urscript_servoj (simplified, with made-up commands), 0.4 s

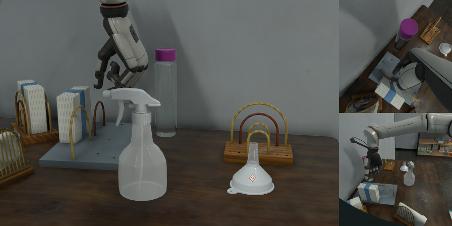R joints -22 45 56 -24 81 61, 743 328 143, -15 58 -80, 47 -67 -57, 2, tips 22 49 177, 23 84 178, 9 62 105, -14 57 94, -30 55 85. Torso joints 419. Camera -115 -462 400, 79 55 -27, 57 -82 -1
servoj([-0.3855, 0.7893, 0.9828, -0.4142, 1.4109, 1.0714])
rq_move(251)
set_thumb([0.022, 0.049, 0.177])
set_index([0.023, 0.084, 0.178])
set_middle([0.009, 0.062, 0.105])
set_ring([-0.014, 0.057, 0.094])
set_little([-0.030, 0.055, 0.085])
set_torso([0.419])

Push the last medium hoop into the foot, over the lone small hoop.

servoj([-0.3920, 0.8274, 0.9466, -0.3923, 1.4197, 1.0879])
set_index([0.023, 0.083, 0.178])
set_ring([-0.014, 0.057, 0.093])
